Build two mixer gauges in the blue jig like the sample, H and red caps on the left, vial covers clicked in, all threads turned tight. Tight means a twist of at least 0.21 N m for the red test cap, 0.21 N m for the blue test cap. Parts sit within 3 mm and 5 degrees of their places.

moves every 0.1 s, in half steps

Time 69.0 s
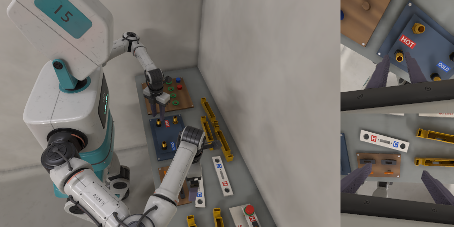C547 R514708360500600500510500400128e479645293 L481732464501600500581499442039e445661532

L498484583
L495494603
L495500615
L496502623
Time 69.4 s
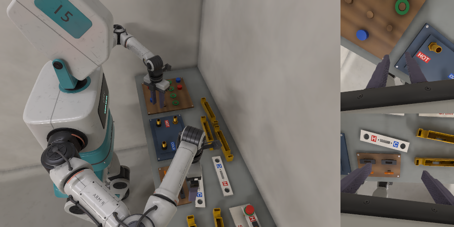C547 R514708360500600500510500400128e479645293 L480729487500600499581499442039e427655540

L495500625
L497500625
L496500623502500500500
L496500623
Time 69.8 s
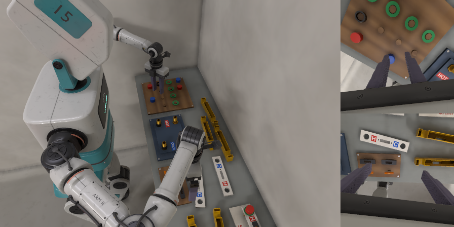C547 R514708360500600500510500400128e479645293 L479729515500600499581500442039e410649542

L496500619
L498504611
L496514595
L498524575
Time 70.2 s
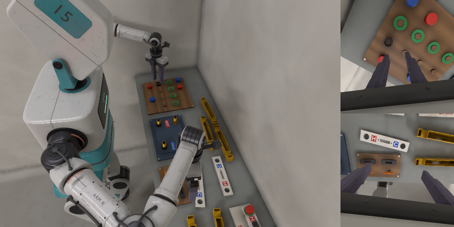C547 R514708360500600500510500400128e479645293 L478731539500600499581500442039e405647542

L498524550
L499518528
L500510512
hold
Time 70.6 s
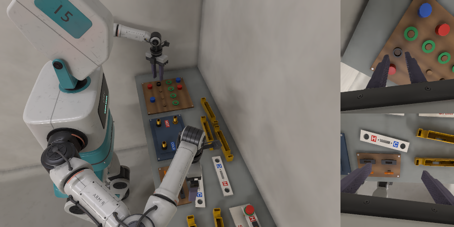C547 R514708360500600500510500400128e479645293 L478735547500600500581500442039e406647542

hold
hold
L502508498
L502518498
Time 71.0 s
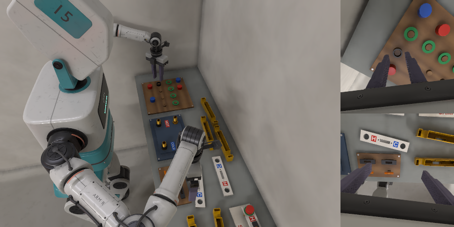C547 R514708360500600500510500400128e479645293 L478735547500600500581500442039e406648542

L500534500
L500544500
L502536500
L500524500
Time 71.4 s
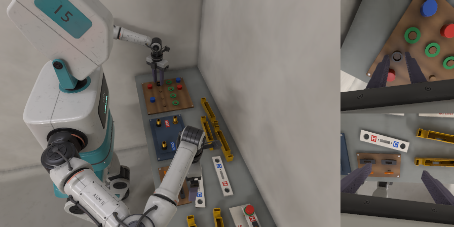C547 R514708360500600500510500400128e479645293 L478743547500600500581500442039e408649542

L500514500
L500508500
L500506502
hold
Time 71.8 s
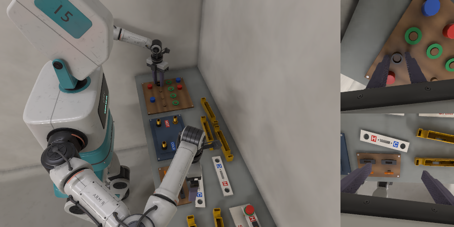C547 R514708360500600500510500400128e479645293 L478746547500600500581500442039e409650542

L500500500
L500500500500500500461
L500500500
hold
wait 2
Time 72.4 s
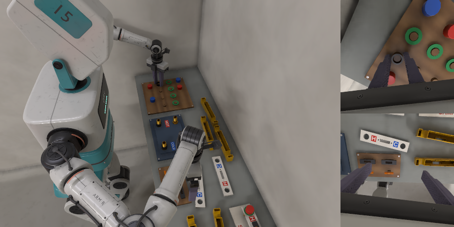C547 R514708360500600500510500400128e479645293 L478746547500600500581500442027e409650542

hold
hold
hold
L500486500
L500470500
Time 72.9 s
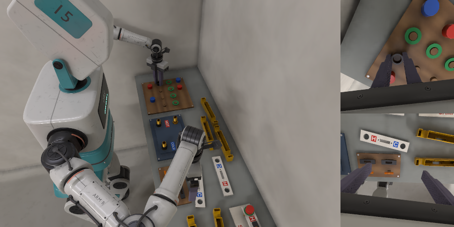C547 R514708360500600500510500400128e479645293 L478745547500600500581500442027e408650542

L500448498
L502436490
L508440475
L514456454
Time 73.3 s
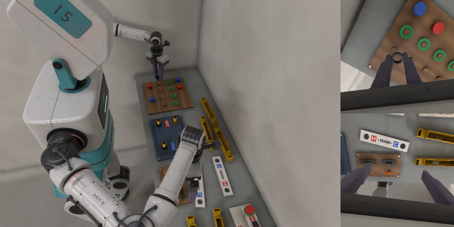C547 R514708360500600500510500400128e479645293 L479731543500600500581500442027e406647542

L522476427
L530492406
L535498390e551516498
L536500380e563516496
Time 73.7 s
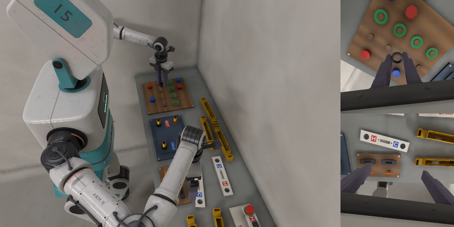C547 R514708360500600500510500400128e479645293 L486729521500600501581500442027e413650542

L537500374e575518490
L539500377
L537502376
L537506378
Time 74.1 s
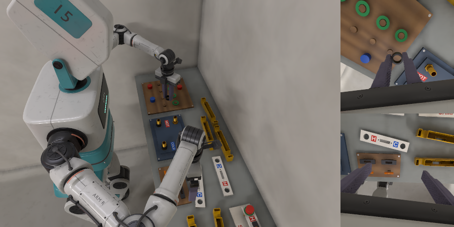C547 R514708360500600500510500400128e479645293 L495729493500600501581501442027e432655538

L536508382
L533512390
L527512409e570514457
L522510431
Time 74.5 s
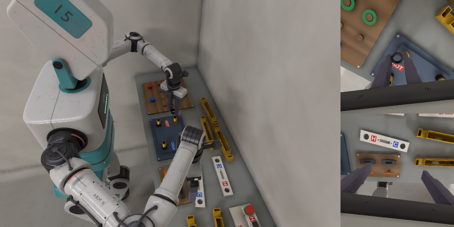C547 R514708360500600500510500400128e479645293 L502732471500600501581501442027e451660528

L516506456
L506506477
L501502492
L500500498
hold
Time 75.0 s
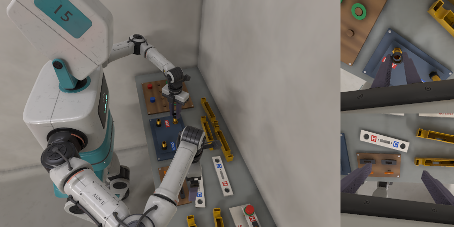C547 R514708360500600500510500400128e479645293 L503733466500600500581500442027e456661525

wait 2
L500502500
L500506500
L500508500
L500510500
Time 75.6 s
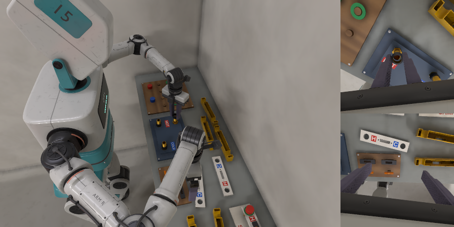C547 R514708360500600500510500400128e479645293 L503734466500600500581500442027e456662524

L500512500
L500512500
L500510500
L500510500
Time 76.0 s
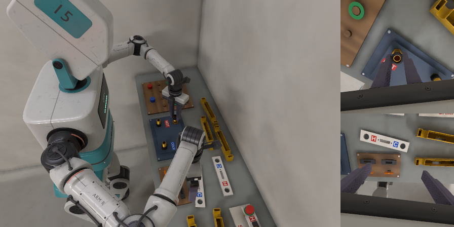C547 R514708360500600500510500400128e479645293 L503736466500600500581500442027e456663524

L500510500
L500510500
L500510500
L500512500
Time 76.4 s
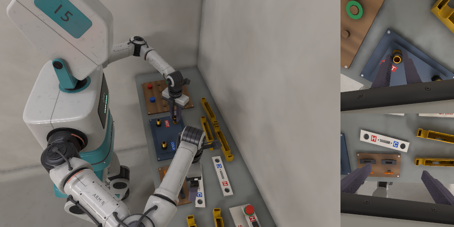C547 R514708360500600500510500400128e479645293 L503738466500600500581500442027e456664524

L500512500
L500510500
L500510500
L500512500
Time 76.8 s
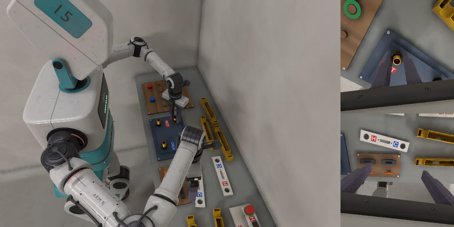C547 R514708360500600500510500400128e479645293 L503741466500600500581500442027e456665524

L500510500
L500508500
L500506500
L500502500500500500512
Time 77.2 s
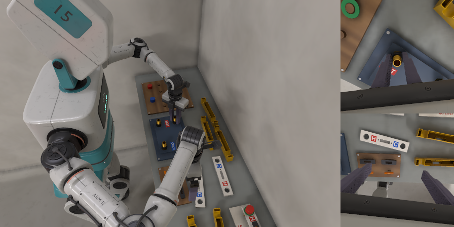C547 R514708360500600500510500400128e479645293 L503743466500600500581500442027e456666524

hold
hold
hold
hold
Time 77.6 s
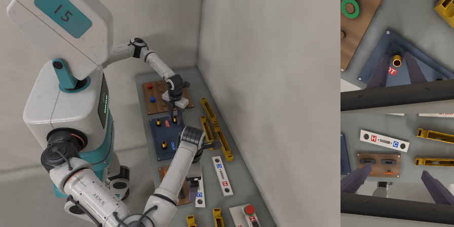C547 R514708360500600500510500400128e479645293 L503743466500600500581500442039e456666524

hold
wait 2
R502500502500520500460 L500488500
R506500503500544500460 L500472502
R511500508500572500460 L499450506
